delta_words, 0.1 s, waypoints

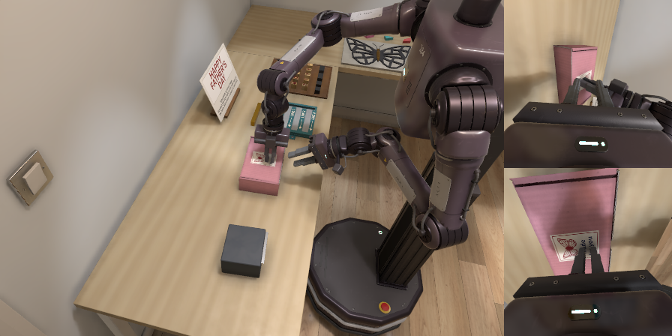R 81 862 841, -2 99 -10, 99 0 -17, 10. L 155 802 781, -83 53 15, -52 -85 9, 30. Base. Camera 939, 2 74 68, 100 -2 0

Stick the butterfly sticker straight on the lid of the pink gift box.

R right 4 up 34 away 14 tipaway 0 open 21 L left 15 up 12 near 43 tipleft 1 open 40 B500500500
